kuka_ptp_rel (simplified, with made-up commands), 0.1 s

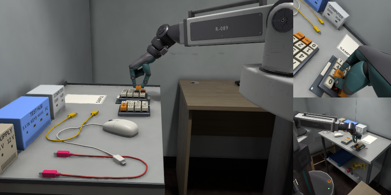R joints 68 82 14 33 -61 -62, 339 -473 73, 0 1 -100, 95 -30 0, 1, tips 15 32 121, 16 63 122, 7 33 71, -8 28 64, -17 31 56. Torso joints 692. Base. Camera 622 562 350, -28 -91 -29, -96 29 2

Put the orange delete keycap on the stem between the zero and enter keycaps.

PTP_REL {A1 0.59, A2 -0.57, A3 0.3, A4 0.35, A5 0.60, A6 -0.47}
GRIP(0.0)
